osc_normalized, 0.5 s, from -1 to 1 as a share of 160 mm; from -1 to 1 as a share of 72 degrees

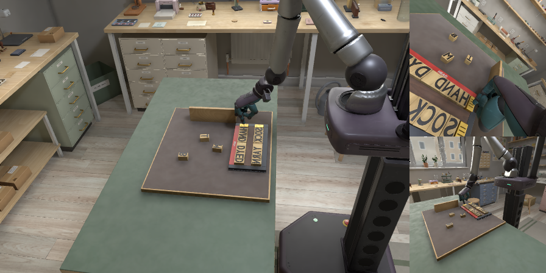R 439 -155 64, 0 0 -100, 100 0 0, 0, tips 21 44 80, 17 50 125, 6 44 74, -10 40 66, -23 39 60. Base. Camera 336 1000 901, 18 -77 -62, -98 -18 -7

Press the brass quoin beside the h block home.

[-0.012, -0.122, 0.307, 0.000, 0.000, 0.000, 1.00, 0.000, 0.000, 0.000, 0.000, 0.000, 0.000, 0.000, 0.000, 0.000, 0.000, 0.000, 0.000, 0.000, 0.000, 0.000, 0.000, 0.000, 0.000]
